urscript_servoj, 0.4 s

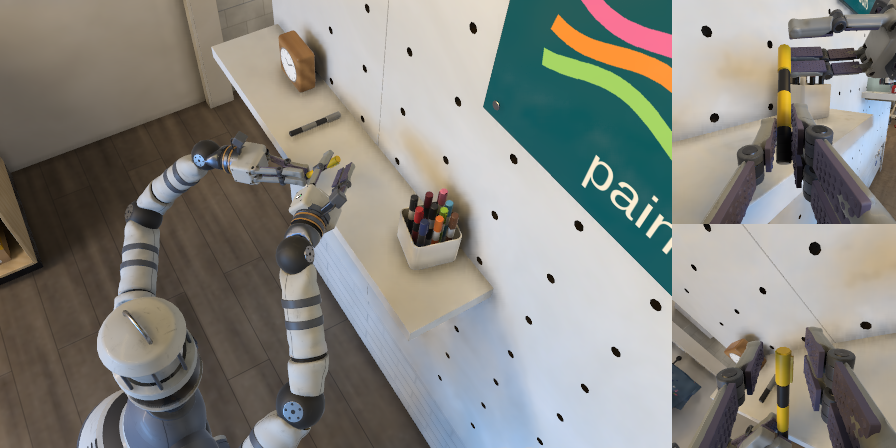R joints 146 -3 115 51 73 49 69, 518 159 1380, 73 68 -6, 49 -59 -64, 36. L joints 120 69 125 93 131 41 -22, 477 244 1298, 64 -76 14, -76 -64 1, 12. Torso joints 401. Camera 118 -564 2330, 28 51 -81, 87 -49 0
servoj([2.5450, -0.0498, 2.0108, 0.8946, 1.2781, 0.8549, 1.1988]) # right
rq_move(178) # right
servoj([2.0931, 1.2040, 2.1782, 1.6220, 2.2876, 0.7215, -0.3802]) # left
rq_move(229) # left
set_torso([0.401])

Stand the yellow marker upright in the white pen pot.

servoj([2.5473, -0.1094, 2.0132, 0.7923, 1.2902, 0.8250, 1.1460]) # right
servoj([2.0921, 1.2039, 2.1791, 1.6209, 2.2892, 0.7228, -0.3829]) # left
rq_move(239) # left
